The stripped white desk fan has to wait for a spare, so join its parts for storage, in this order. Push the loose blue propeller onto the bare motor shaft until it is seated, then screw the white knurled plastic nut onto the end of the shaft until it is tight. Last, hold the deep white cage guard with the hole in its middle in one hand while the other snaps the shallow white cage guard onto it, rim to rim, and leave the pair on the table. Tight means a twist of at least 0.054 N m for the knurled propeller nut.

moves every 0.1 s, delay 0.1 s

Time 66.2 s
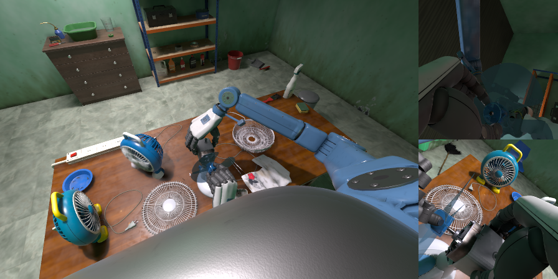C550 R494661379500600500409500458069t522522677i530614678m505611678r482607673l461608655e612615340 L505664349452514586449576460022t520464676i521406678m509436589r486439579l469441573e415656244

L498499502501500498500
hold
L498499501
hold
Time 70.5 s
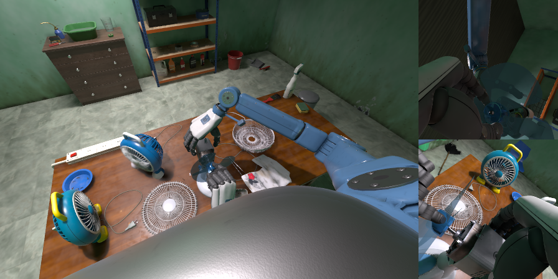C550 R494661378500600500409500458093t521509677i530623678m505624678r482624673l461626655e612615340 L504664349453514587458583464021t522463677i521405678m509436589r485439579l468441572e417656243

L501499492504500491500
L500499495504500491500
L500499497
hold
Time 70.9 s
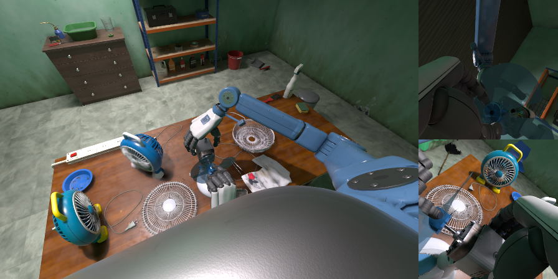C550 R494661378500600500409500458093t521509677i530623678m505624678r482624673l461626655e612615340 L505664347455515588467589468021t521463677i521405679m509436589r485439579l468441572e419657242

hold
hold
L499499499t500486497
L499499501
L498499502
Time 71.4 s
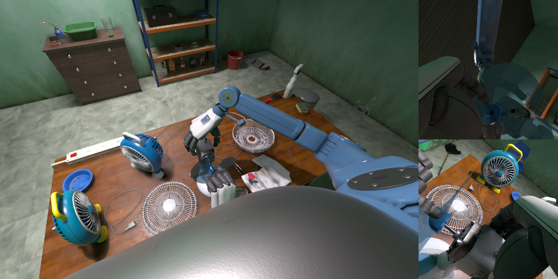C550 R494661378500600500409500458093t521509677i530623678m505624678r482624673l461626655e612615340 L505664347455515588467589468021t521463677i521405679m509436589r485439579l468441572e419657242

L498499503
L498499503
L498499503
L497499503
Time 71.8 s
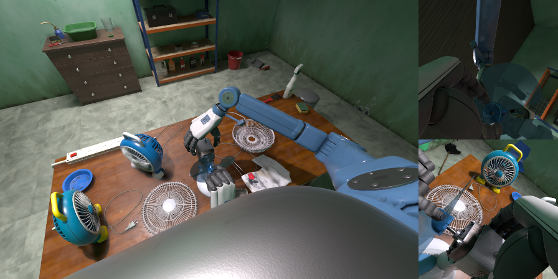C550 R494661378500600500409500458093t521509677i530623678m505624678r482624673l461626655e612615340 L504664349455515588467588468021t520463677i521405678m509436589r485439579l468441572e419657243

L497499503
L497499503
L499499498
hold
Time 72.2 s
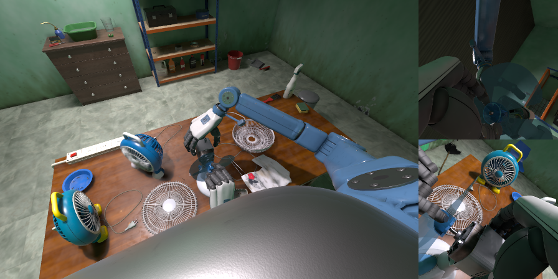C550 R494661378500600500409500458093t521509677i530623678m505624678r482624673l461626655e612615340 L504664350455515588467588467021t520463677i521405678m509436589r485439579l468441572e419657243

hold
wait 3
L500499498500500501500
L500499498500500500500
L500500497502500495500
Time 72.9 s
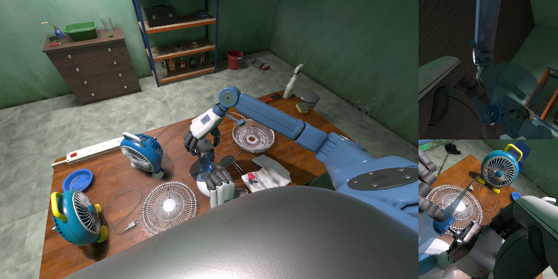C550 R494661378500600500409500458093t521509677i530623678m505624678r482624673l461626655e612615340 L504664349455515588466588467021t520463677i521405679m509436589r485439579l468441572e419657243

L500500497504499490500
L500500497503499492500
hold
L500499498
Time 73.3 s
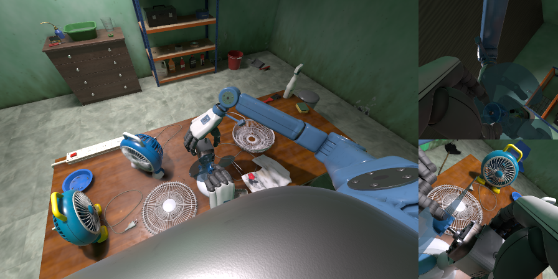C550 R494661378500600500409500458093t521509677i530623678m505624678r482624673l461626655e612615340 L504664349456516588475592470021t520463677i521405679m509436589r485439579l468441572e421657242

hold
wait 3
L500499499499500504500
L501499499497500507500
L500499499498500506500
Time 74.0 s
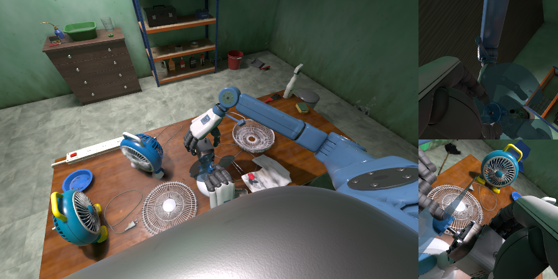C550 R494661378500600500409500458093t521509677i530623678m505624678r482624673l461626655e612615340 L504664349455516588473591470021t520463677i521405679m509436589r485439579l468441572e421657242

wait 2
Lt501489498i502512497
Lt501496499i501504499
Lt500501500i500499500
hold
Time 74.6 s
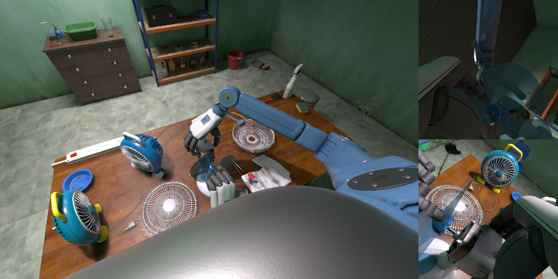C550 R494661378500600500409500458093t521509677i530623678m505624678r482624673l461626655e612615340 L504664349454515588468589468023t520464677i521404679m509436589r485439579l468441572e420657242

Lt500501500i500499500
Lt500501500
Lt500503500i500497500
Lt500503500i500497500
Lt500502500i500497500
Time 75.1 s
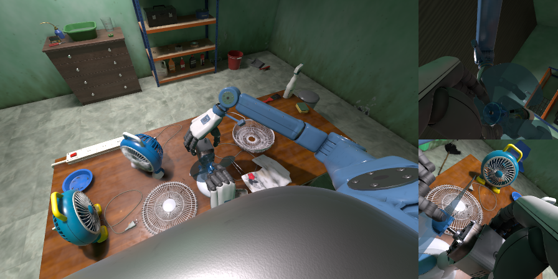C550 R494661378500600500409500458093t521509677i530623678m505624678r482624673l461626655e612615340 L504664349454515588468589468026t520466677i521402679m509436589r485439579l468441572e420657242

Lt501500500
Lt500499500
Li500501500
Lr501500500l499500500
Lt500499500m500501506r501501502l500501502
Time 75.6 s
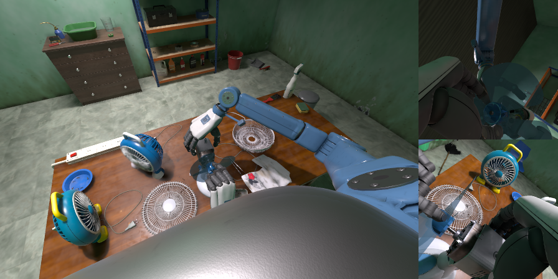C550 R494661378500600500409500458093t521509677i530623678m505624678r482624673l461626655e612615340 L504664349454515588468589468027t520467677i521400679m509436589r485439579l468441572e420657242

hold
Lt501497500i500505500m500502515r500504514l503503512
Lt501494500i500508500
Lt501491500
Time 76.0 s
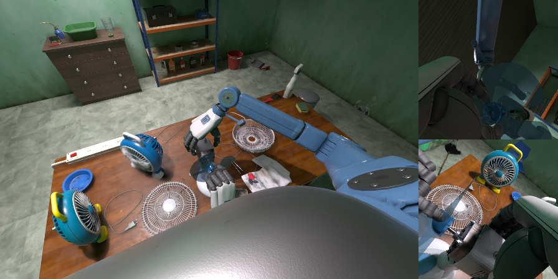C550 R494661378500600500409500458093t521509677i530623678m505624678r482624673l461626655e612615340 L504664349454515588468589468023t521465677i521402679m509439600r486443588l469444579e420657242

Lt501498500i501505499
Lt501495498i502508497m499499498r500499498l500500499
Lt501494498i502509497m500501495r500500496l501500496
Lt501491498i501510498m500500495r500500496
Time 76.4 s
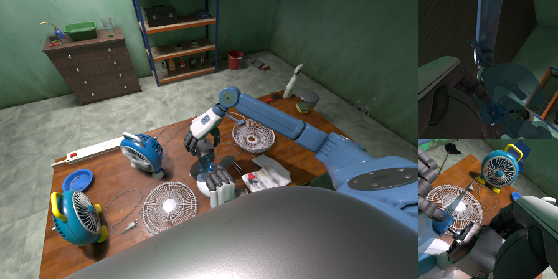C550 R494661378500600500409500458093t521509677i530623678m505624678r482624673l461626655e612615340 L504664349454515588468589468021t521464677i522404678m509438603r486443592l470444583e420657242

L500499498m500500495r500500496l501499496
Lm500500495r500500496l501499496
hold
Lm500500496r500499496l500499497
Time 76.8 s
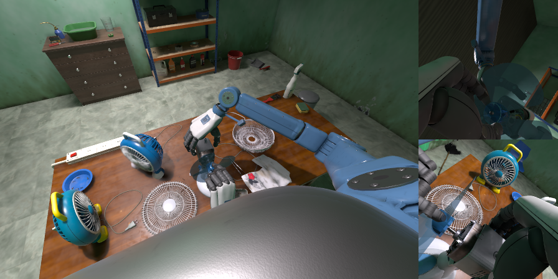C550 R494661378500600500409500458093t521509677i530623678m505624678r482624673l461626655e612615340 L504664349454515588468589468021t521464677i521404679m509439597r486443587l470443578e420657242

hold
L499499500499500501500m500499497r499499497l500499498
L499499501m500499497r499499498l500499498
L498499502500500501500
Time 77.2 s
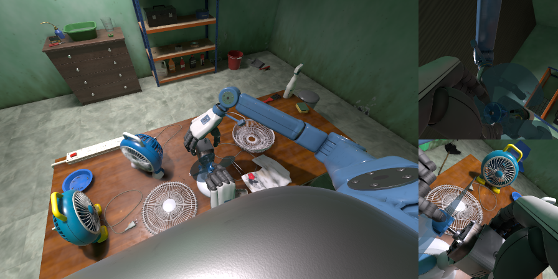C550 R494661378500600500409500458093t521509677i530623678m505624678r482624673l461626655e612615340 L504664349454515588467589467021t521464677i521404679m509438593r486442583l470442575e420657242

L498499502500500501500m500499499r500498498
hold
hold
hold
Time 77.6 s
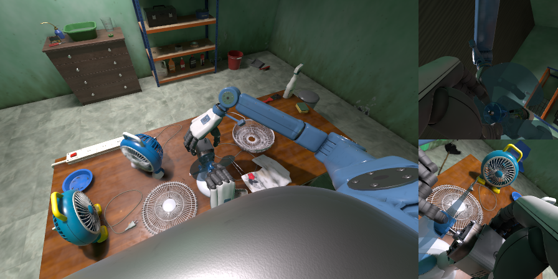C550 R494661378500600500409500458093t521509677i530623678m505624678r482624673l461626655e612615340 L504664350454515588467588467022t521464677i521404679m509437591r486441582l469442574e419657243

L499499500
hold
hold
L499499500
hold
hold
L499499501
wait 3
L498499501
hold
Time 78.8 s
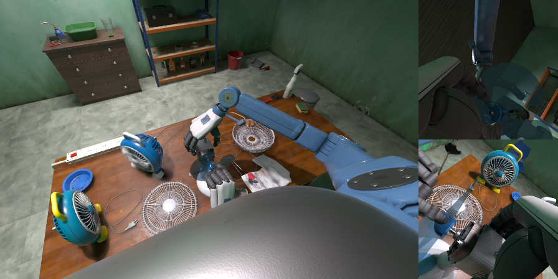C550 R494661378500600500409500458093t521509677i530623678m505624678r482624673l461626655e612615340 L504664350454515588467588467022t521464677i521405679m509437591r486440582l469442574e419657243

hold
hold
hold
hold
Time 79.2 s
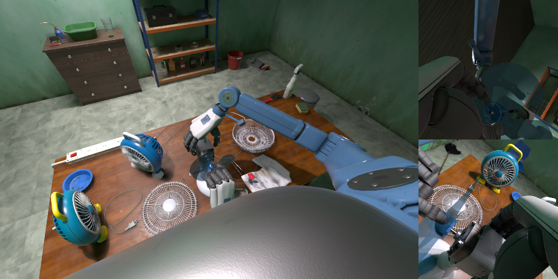C550 R494661379500600500409500458093t521509677i530623678m505624678r482624673l461626655e612615340 L504664351454515588467588467022t521464677i521405679m509437591r486440582l469442574e419657243

L499499499
hold
Lt499492498
hold
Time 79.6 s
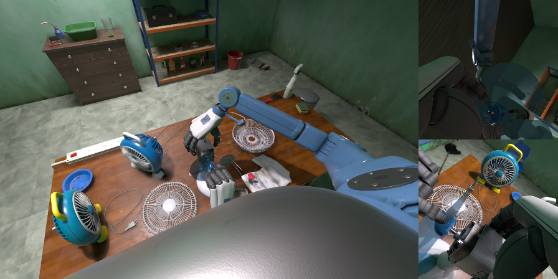C550 R494661378500600500409500458093t521509677i530623678m505624678r482624673l461626655e612615340 L504664350454515588467588467022t521464677i521405679m509437591r486440582l469442574e419657243

Li501508498
Lt500496499i500504499
Lt501500500i500499500
hold
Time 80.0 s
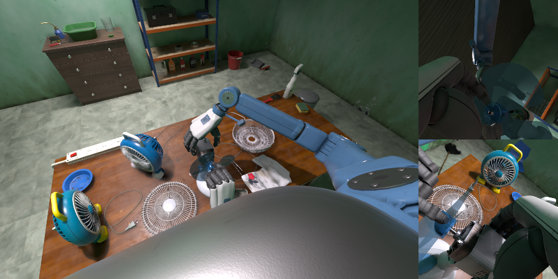C550 R494661378500600500409500458093t521509677i530623678m505624678r482624673l461626655e612615340 L504664350454515588466588467023t521465677i521405678m509437591r486440582l469442574e419657243

Lt501500500i500499500
Lt500501500i500498500
Lt500502500i500497500
Lt500503500i500495500
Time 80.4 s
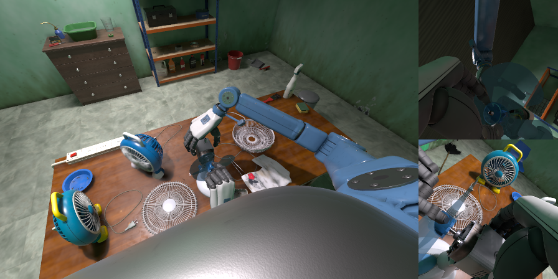C550 R494661378500600500409500458093t521509677i530623678m505624678r482624673l461626655e612615340 L504664350454515588467588467025t521466677i521404678m509437591r486440582l469442574e419657243

Li500495501
Lt500501500i500495501
Lt500499500i500495501
hold
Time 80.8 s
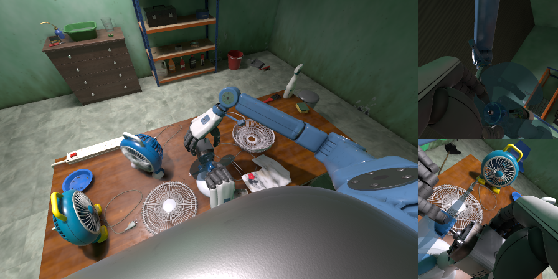C550 R494661378500600500409500458093t521509677i530623678m505624678r482624673l461626655e612615340 L504664350454515588467588467028t521468677i522401678m509437592r486440582l469442574e419657243

Li499495500
hold
R499487500 L501499494
R498471502 L504499487r501500500l499500500
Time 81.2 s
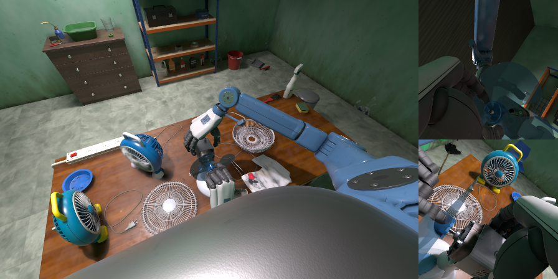C550 R494661378500600500409500458093t521509677i530623678m505624678r482624673l461626655e612615340 L504664350454515588466588467028t521467677i521399678m509437592r486440582l469442574e419657243

R497459504 L506500481i500500501
R497458503 L507499479i500502500m500501506r500502505l500502503
R497458503 L507499479t500499500i500504500m500500508r499502506l501501504
R496458504 L507499479i500503499m500500509
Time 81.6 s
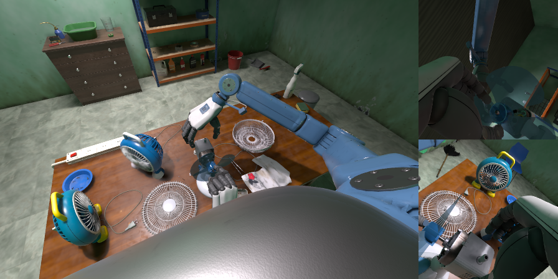C550 R494646380500600500409500458093t522510677i530623678m505624678r482624673l461626655e611611344 L506664343454515588467588467028t521467677i521398679m509438595r487442584l469443576e420658239

R497470503 L505499485m499500507r500500503l502503505
R498486501 Lm499501505r500500503l501503505
L500499498m500500503r500500503l501502504
R500500499 Li500501500m500500502r500500503l500500502
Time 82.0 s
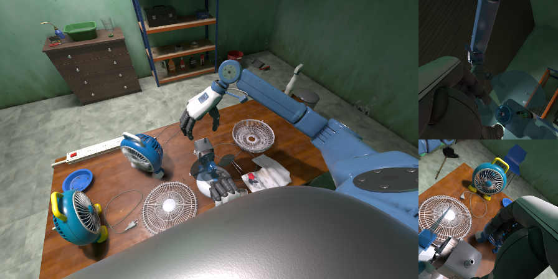C550 R493636382500600500409500458093t522510677i530623678m505624678r482624673l461626655e609608349 L508664339454515588467588467026t521467677i521400678m509438603r486443589l470446582e421659237

Lm500500502r500500503l500499502
Lr500500503
hold
R499499497
hold
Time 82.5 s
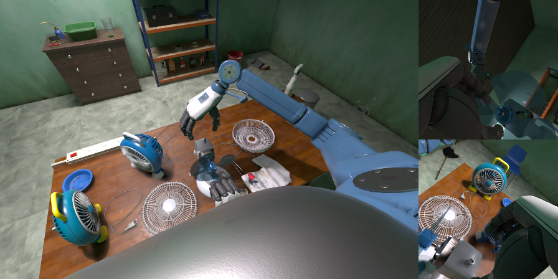C550 R493636382500600500409500458093t522510677i530623678m505624678r482624673l461626655e609608348 L508664339454515588467588467026t521467677i521400678m509439605r486443593l470445584e421659236

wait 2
Rm500499500
Rt500496501i499505501m500489497r500496499
Rt500488501i496514501m501466482r501469490l502484503
Rt500480500i494521499m502444451r502445466l507448492
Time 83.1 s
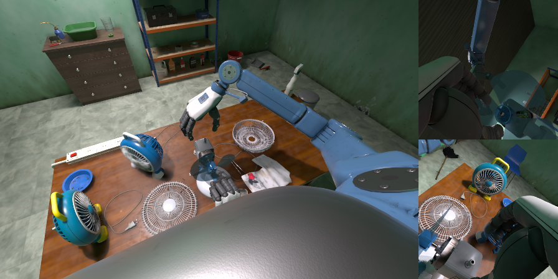C550 R493636381500600500409500458093t521509677i529625679m505621678r482623673l461626655e609608348 L508664339454515588467588467026t521467677i521400678m509439605r486443593l470445584e421659236

Rt500480498i493516498m503455442r503441434l510428458
Ri496510497m502476450r502467437l506450434
Rr502490463l502482444
Rm501498489r501499490l499503472
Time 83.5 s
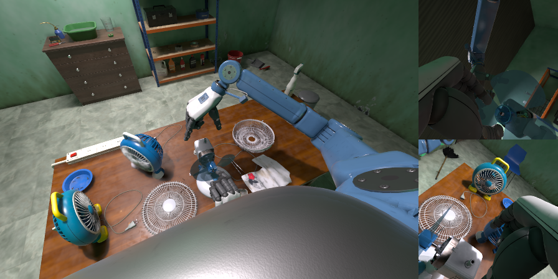C550 R493636381500600500409500458099t521485676i522647677m508563612r485557603l470552603e609608348 L508664339454515588467588467026t521467677i521400678m509439605r486443593l470445584e421659236

Rt500499500r500500497
Rr500500497l500502495
Rr500500497l501500497
Rr500500497
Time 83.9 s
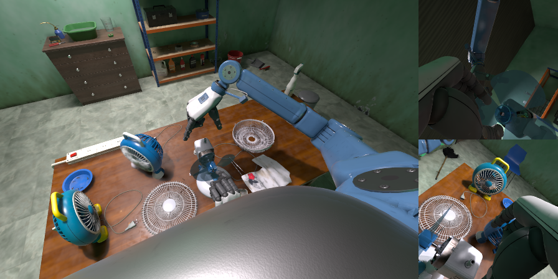C550 R493636381500600500409500458100t521484675i522648676m509562606r486557598l469556587e609608348 L508664339454515588467588467026t521467677i521400678m509439605r486443593l470445584e421659236

Rr500500497
hold
hold
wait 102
R495500511500502500500t500505502i500491502 L495500496500503503500t500497500i500503500
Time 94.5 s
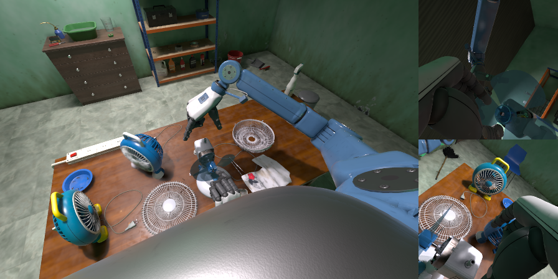C550 R493636381500600500409500458100t522484675i522648676m509562606r486557594l470555585e609608348 L508664339454515588467588467026t521467677i521400678m509439605r486443593l470445584e421659236

R491501524500503500500t500509502i500488502 L489500493501507507500t500495500i500505500
R485503538500505500500t500511501i500486501 L483500490501510510500t500495500i500506500e455488505
R482504544500506500500t500511500i500489500 L480500489502512512500t500495500i500506500
R481505548501507500500t500510500i500490500 L479500488502514513500t500496500i500506500
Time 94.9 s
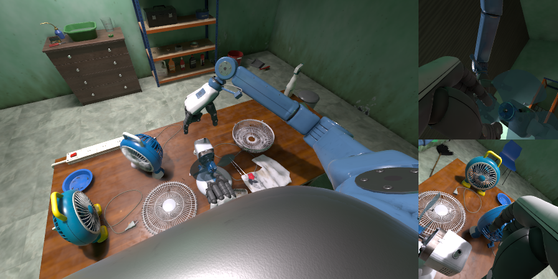C550 R489637393500600499407500463082t522495677i522634678m509562606r486557594l470555585e603608351 L504664336462510592455585472019t522462677i522405678m509439605r486443593l470445584e411657237

R482508548501507500500t499510500i499490500 L479500487502514514500t500496500i500506500
R484517542502507500500t499510500i499489500 L479499487502514514500t499496500i500506500
R487529535502506500500t500510500i500489500 L480499488502514514500t499496500i500506500
R492541522t500510500i500489500 L479499490502515513500t500495500i501506500
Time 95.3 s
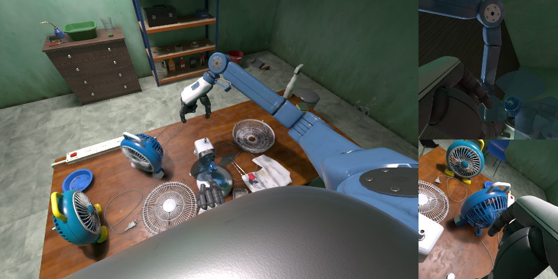C550 R482643411500600498404500472062t521508677i521620678m509562606r486557594l470555585e592608357 L498664332479502598435574484010t521457677i522412678m509439605r486443593l470445584e391648237

R496549510t500510500i500489500 L480499491502515513500t500495500i500506500
R498553501t500510500i500489500 L479499493502514514500t500495500i501506500
R499553497502501500500t500509500i500489500 L480498494502514514500t500495500i501506500
R500553496t500510500i500494500 L479499496501514513500t500495500i501507500e460459514
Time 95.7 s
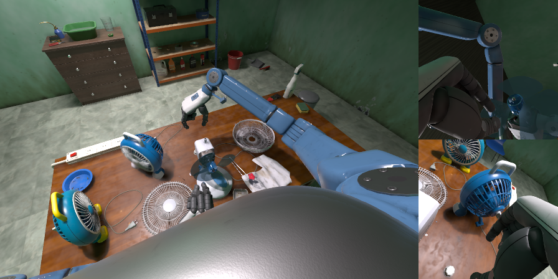C550 R480663416501600498404500474043t521520677i521606678m509562606r486557594l470555585e587613355 L491663328498498600420560500001t521451677i523419679m509439605r486443593l470445584e372635239

R500554496t500510500i500494500 L480499498501514513500t500495500i501506500
R500554497t500505500i500499500 L480499500502514513500t500495500
R500553496t501502499i501493499m500500499r500500499l500500499 L480499501502514514500t500495500i500503499
R500545496t501501500i500499500m499500500 L480499503501514514500t500495500
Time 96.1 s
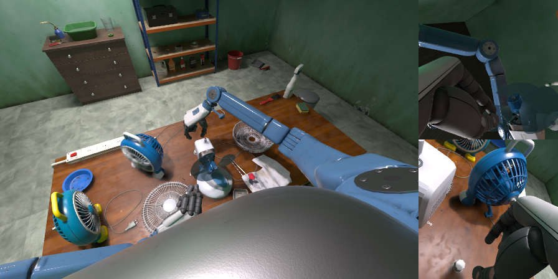C550 R481685416501600499403500474031t521529677i522601678m509562606r486557594l470555585e584620350 L484663328517497598412544517000t521445677i524425679m509439605r486443593l470445584e357620244

R500535496t500504500 L480498504501514514500t500495498i500506498
R500518498t500505500i500497500m500500499 L481498505501515513500t500497498i501505498m500500496r500500497l501499497
Rt499501500i499500500m500500501l501500501 L482498506501515513500m500501495r500500496
Rt500501500i500499500 L483498508501514514500i501504499r500500496l501499496
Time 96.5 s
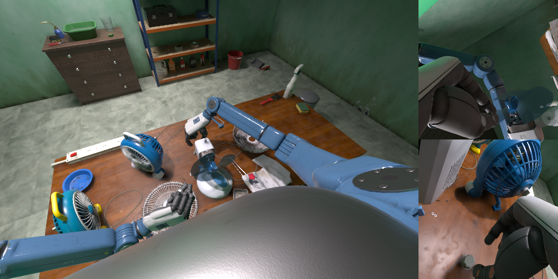C550 R480698415500600499403500474025t522533677i522598678m509562605r486557593l469556584e582625347 L478664329537501593410527535000t521444676i524427678m509438603r486443592l470444583e347602250

Ri499502500m500500501 L483499509501514514500m500500496r500500496l500499497
L484499510501514514500r499499497
L485498511501514514500m500499497r499499497l500500498
L487498513501514515500m500499498l500500499
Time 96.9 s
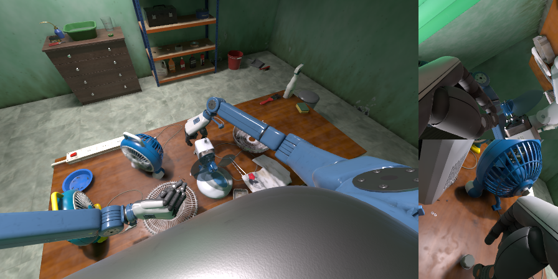C550 R481698415500600500403500474026t521533677i521599678m509562606r486557593l470556585e582625347 L472664332553507584415509552000t521444676i524427678m509439598r486442587l470443579e343583260

L490498515501514514500
L495499516500512512500
L498500515500509510500l501500500
L500499509500505506500
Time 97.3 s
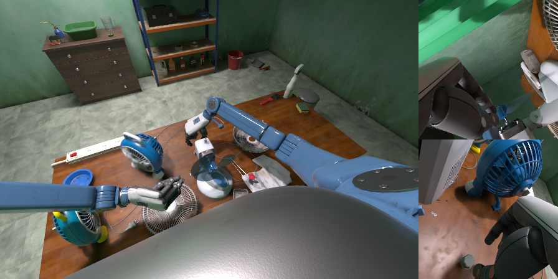C550 R481698414500600500403500474026t521533677i521599678m509562606r486557593l470556585e582625347 L469664337565516574426494567000t521444676i524427678m509438597r486442586l469443578e346565274

L500499503500502503500t500497499
Li500503499
hold
hold
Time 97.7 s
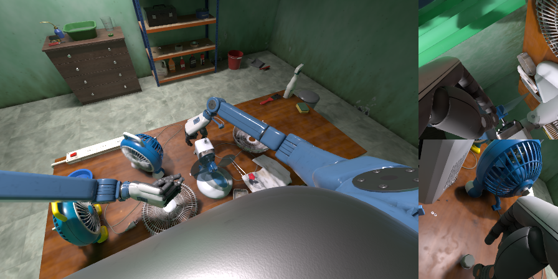C550 R481697414500600500403500474026t521533677i521599678m509562606r486557593l470556585e582625346 L469665339567519572428491569000t521445676i524427678m509438597r486442586l470443578e349560279

hold
R500499500 L501499499
L502499499
hold
hold
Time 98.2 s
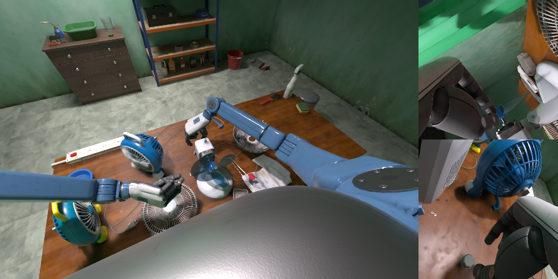C550 R481698415500600500403500474026t521533677i521599678m509562606r486557593l470556585e582625347 L469665339567519572428491569000t521445676i524427678m509438597r486442586l470443578e349560279

R501499499 L500499499
Li501502499
R501507498
R501520497
R501529496 Lt500498499
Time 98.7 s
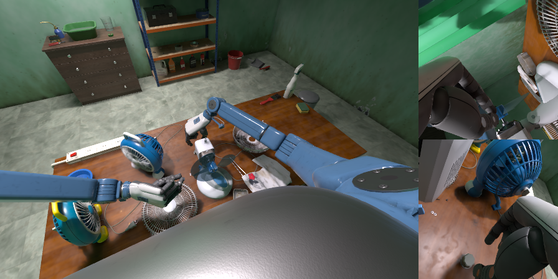C550 R481700415500600500403500474026t521533677i521599678m509562606r486557593l470556585e581626346 L469665339567519572428491569000t521444676i524426678m509438597r486442586l470443578e349560280

R501527497
R500521498
R500518499
R500513499
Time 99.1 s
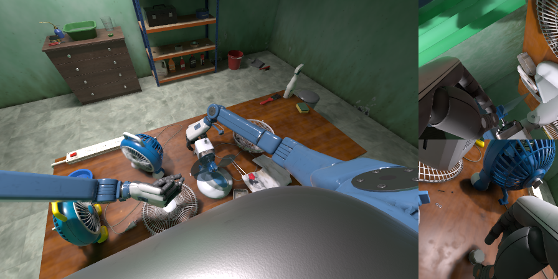C550 R481710414500600499403500474026t521533677i521599678m509562606r486557593l470556585e578628344 L469665339567519572428491569000t521444676i524426678m509438597r486442586l470443578e349560279

hold
hold
Li500503499
hold
